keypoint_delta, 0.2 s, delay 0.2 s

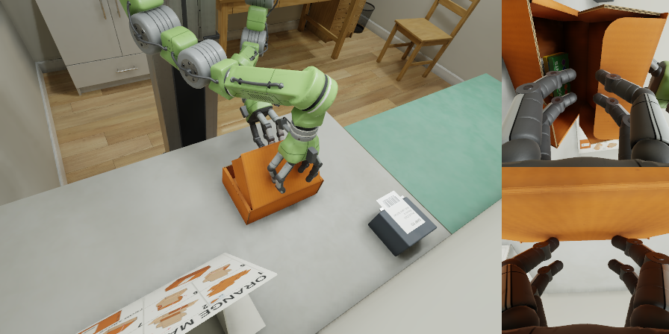R 171 566 415, 6 99 -11, 88 0 47, 67, tips 18 -41 146, 18 42 147, -18 40 147, -18 -41 147. L 129 577 540, 44 40 -80, 19 -92 -35, 24, tips 18 20 147, 18 -20 147, -18 -20 147, -18 19 147. Base. Camera 1554, 9 78 61, 99 -11 0

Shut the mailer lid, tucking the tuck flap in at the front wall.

R497507507502499503494500500t500500501i500499500m500500500r500500500 L499502503495521507500493498t500492500i500508500m500508500r500492500 B500500500
